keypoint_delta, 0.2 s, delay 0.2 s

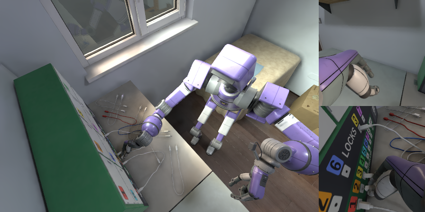R -298 958 257, -46 60 -66, -53 41 74, 0, tips 11 37 124, 17 58 126, 7 45 63, -10 43 56. L 239 704 46, -60 79 -9, 9 19 98, 13, tips 15 -27 124, 15 -67 125, 6 -44 74, -10 -40 66. Base. Camera 1006, -6 84 54, 100 7 0

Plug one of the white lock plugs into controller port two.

R499501497502498499501498499t504510497i500489496m500500500r500499501 L500500499500501505500500497t500501500i500500500m500500500r500500501 B500500500
